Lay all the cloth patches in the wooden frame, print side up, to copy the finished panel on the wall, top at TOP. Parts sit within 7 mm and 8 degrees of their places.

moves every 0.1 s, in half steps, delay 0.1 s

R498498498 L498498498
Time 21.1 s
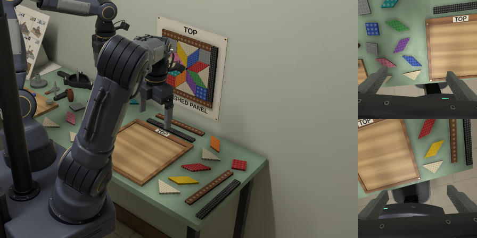C533 R491688544500600500567500426110e475606471 L444687616500600500567500426110e377607583

B500499506
B500496521
B501493539
B502491552
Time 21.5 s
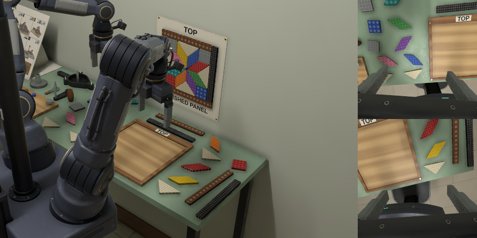C533 R490688547500600500570500429110e477606472 L441687617500600500570500428110e375607582

B502490554
B501491547
B500494531
hold
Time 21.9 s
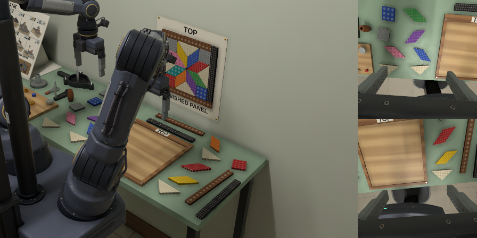C533 R486688556500600500579500439110e484606481 L428687619500600500579500439110e368607574

R498500500
hold
hold
hold
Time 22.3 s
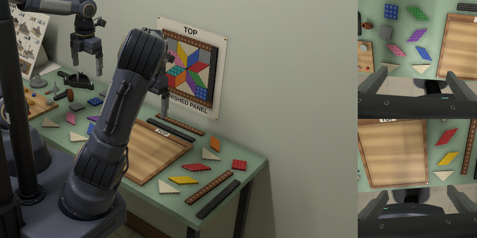C533 R486688557500600500580500440110e485606482 L427687619500600500580500440110e367607573

R505510515500510500460 L508514512502506498460
R511522535500522500460 L521530529505512497460
R522540562500544500460 L535554552508524491460
R529552577500562500500 L546568566513534488500
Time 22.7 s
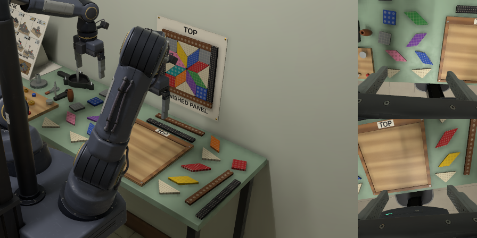C533 R487692561500600499573500432110e486606486 L430691623501600502576500435110e369608575

R533560590500576500500 L554582576515540485460
R535564599502582498460 L559588581516544481460
R536568605502586498460 L560592585515546478469
R537566603502586498461 L558590585513546478500
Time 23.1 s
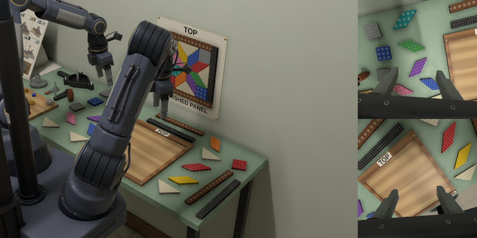C533 R495704581500600499527499404069e488611508 L441709639514599509554500416069e378613587

R537566603502586498500 L560590585511546478500
R537564601502584498500 L561586584511546478500
R534562595502580498500 L558582579509544477500
R532556586502570500500 L549574571506538479500
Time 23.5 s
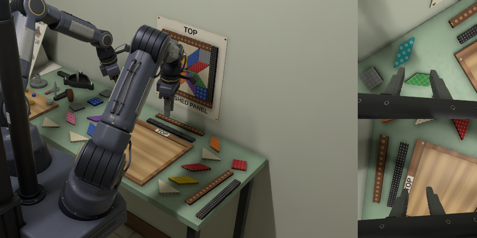C533 R502718602500600499467499406032e487622531 L453728657531595508524500403046e384628605

R522538562502546500500 L537552550503524486500
R516526540502526498500 L526534534502514492500
R507510516502510498500 L514512513
L504504503
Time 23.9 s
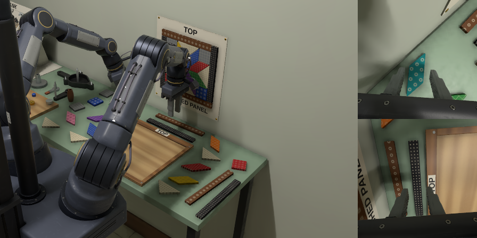C533 R506726614500600500441500419032e486635545 L460738667540592503508500400046e386645618

hold
hold
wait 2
R498496498 L499496496
hold
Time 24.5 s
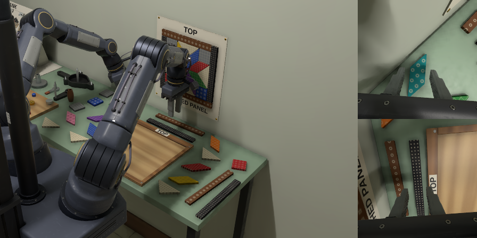C533 R506726614500600500441500419032e486635545 L460738667540591503509500400046e386646618

hold
hold
R491540504 L501518496
R482580511 L501536496500500498500
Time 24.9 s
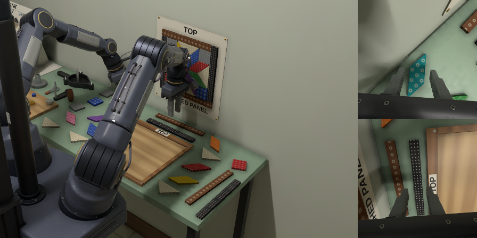C533 R506726614500600500441500419032e486635545 L460738667540591503509500400046e386646618

R484596507 L501538496
R493574503 L500520498
R499548496 L501508496
R501526496
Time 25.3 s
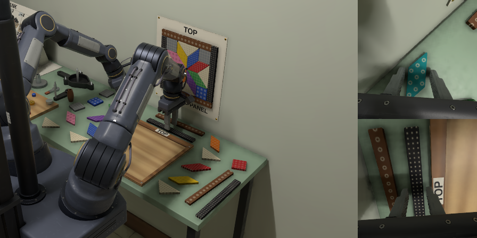C533 R504744616500600500441500419032e486643551 L460745666541591503509500400046e386649620

hold
hold
R500498498
L500496498500500500484
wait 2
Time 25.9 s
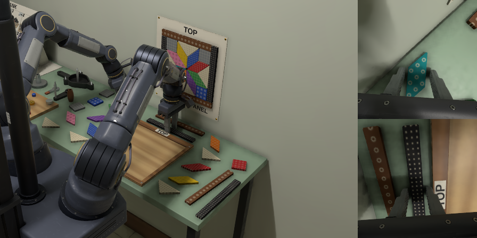C533 R504746616500600500441500419032e486645552 L460745666541591503509500400046e387649620

hold
hold
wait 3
R500498498500500500487 L498498498502500500495
hold
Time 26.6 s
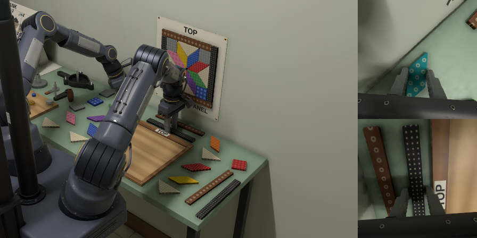C533 R504746616500600500441500419032e486645552 L460745666541591503509500400034e387649620

hold
hold
hold
hold
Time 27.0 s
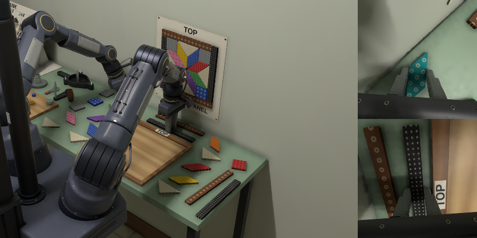C533 R504746616500600500441500419024e486645552 L460745667541591504509501400033e387649620

hold
R498500498500500500495
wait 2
R499482494500498500500 L501482494
R498464489500494500500 L501464484
R497456473502478500500 L503456456500498500500
R497460455500460500500 L503460425
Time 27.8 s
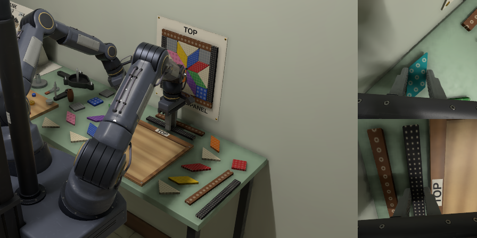C533 R504741615500600500443500418023e486642551 L460741665541591504509501400033e386647619

R496464436500442500500 L505464393
R493466423500430500500 L503468370500498500500
R493476415500424500500e533452435 L503480360
R493488415498422500500 L506492358498498502500
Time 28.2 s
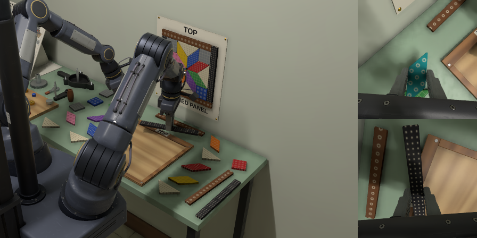C533 R503735604500600500476500403023e489631541 L461735646541591505510501401033e385633610

R494498417498424502500 L505498360498498502500
R492502417500424502500 L505500360
R493508415500424500500 L503504360500498500500
R492516417500424500500 L505512362500498500500
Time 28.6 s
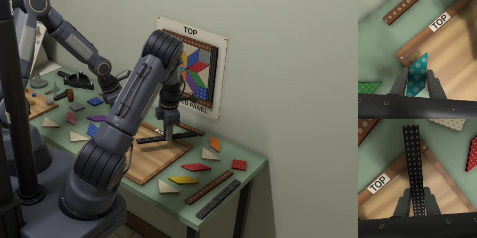C533 R501734587500600500531500405023e495624528 L462734617541591505512500401033e389621597

R493520423498428500500 L503518370500498500500
R493520433500438500500 L504520389500498500500
R494518450500458500500 L501518414
R494514466500478500500 L501514445
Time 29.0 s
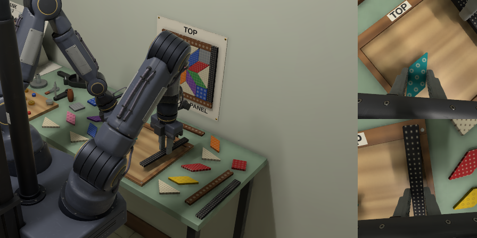C533 R500739570500600500576500435023e499621519 L463738589541591506514500401033e403614581

R497508485 L499510473
hold
R498500498 L498500498
hold
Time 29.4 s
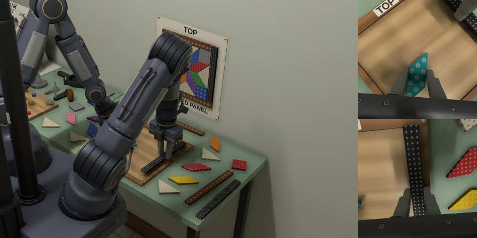C533 R499740567500600500580500440023e500621517 L463739584541591506514500401033e409614576

hold
R498504500 L498504498
R498510502 L498510500
R500512500 L498516500
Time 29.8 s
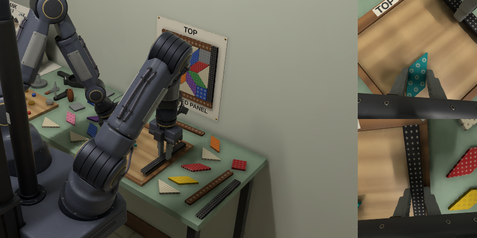C533 R499741567500600500580500440023e500621517 L463740584541591506514500401033e409614576

R500512500 L498518500
R500510498 L498512498
R502510498 L498504498500500500510
L498500498500500500506
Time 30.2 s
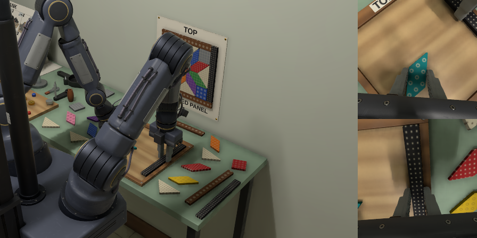C533 R500744567500600500580500440023e501622519 L463743584541591506514500401033e412616577

hold
hold
hold
hold
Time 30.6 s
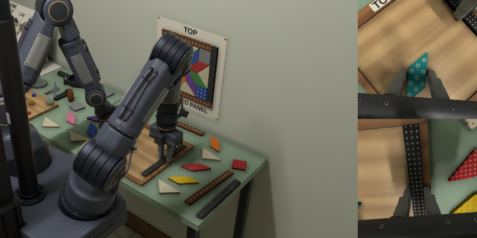C533 R500744567500600500580500440023e501623520 L463743584540591506514500401039e413616577

R500498498500500500510
R500498498500500500506
hold
hold
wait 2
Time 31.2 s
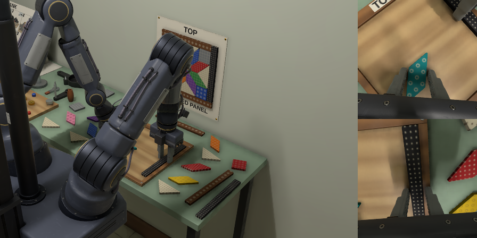C533 R500744567500600500580500440029e501623520 L463743584540591506514500401039e413616577

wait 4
R496500499 L498498502
hold
hold
hold
R499482504 L496482499
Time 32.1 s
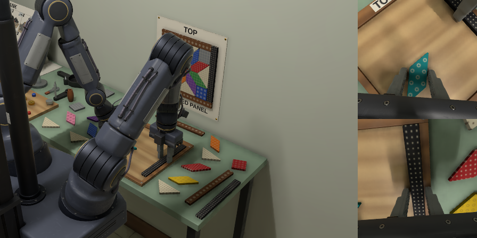C533 R500744567500600500580500440029e501623520 L463743584540591506514500401039e412616577

R502464513500500498540 L490466500500502502520
R507456536505500497500 L471460504498512508500
R514464564509500494500 L449470510499520514500
R522480596512500490500 L427484518500530518500
